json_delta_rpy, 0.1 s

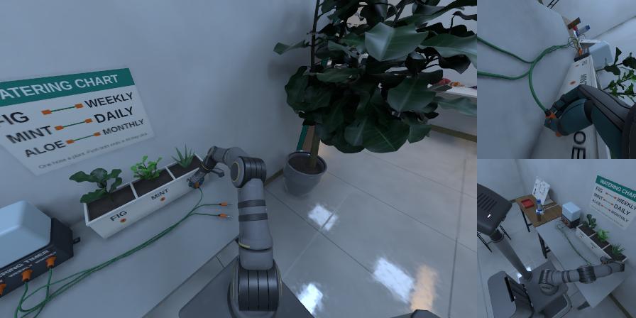R 563 -96 56, 28 -2 -96, 9 100 0, 9, tips 14 29 104, 18 49 105, 3 51 105. Base. Camera 4 103 688, 59 -50 -63, -65 -76 0

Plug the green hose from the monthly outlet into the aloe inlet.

{"arm": {"position": {"x": 3.5, "y": 0.6, "z": 0.9}, "grip": 0.00}}
